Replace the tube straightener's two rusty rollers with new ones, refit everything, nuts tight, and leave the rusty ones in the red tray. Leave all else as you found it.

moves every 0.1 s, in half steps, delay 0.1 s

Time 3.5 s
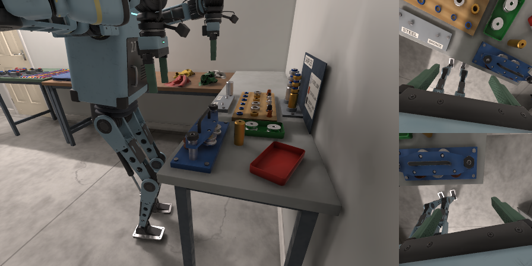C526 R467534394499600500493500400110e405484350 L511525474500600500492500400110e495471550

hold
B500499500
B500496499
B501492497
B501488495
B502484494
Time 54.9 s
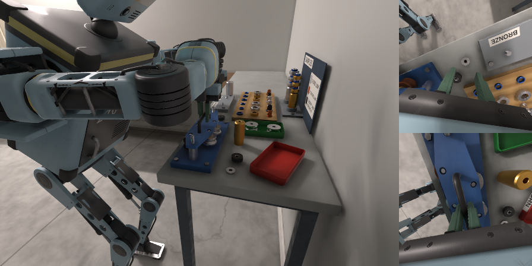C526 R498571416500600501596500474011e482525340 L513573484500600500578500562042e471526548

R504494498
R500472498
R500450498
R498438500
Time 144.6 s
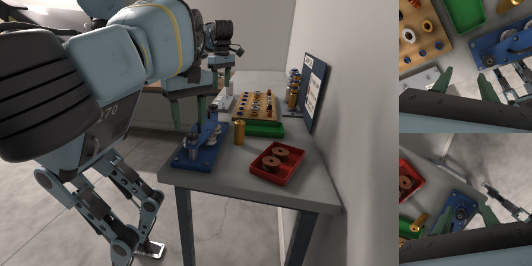C526 R489553366500600500412500452055e459512296 L518554463500600500421500439056e493521533

done
